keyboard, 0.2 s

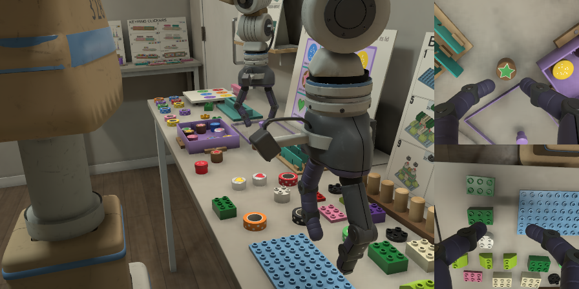R 109 245 367, 0 100 0, -26 0 96, 43, tips 0 -30 146, 0 29 146. L 89 289 990, 0 100 0, -94 0 35, 27, tips 0 23 146, 0 -21 147. Base. Camera 363, -2 33 94, 100 5 0

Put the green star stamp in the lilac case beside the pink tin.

L> a1 f19 z16
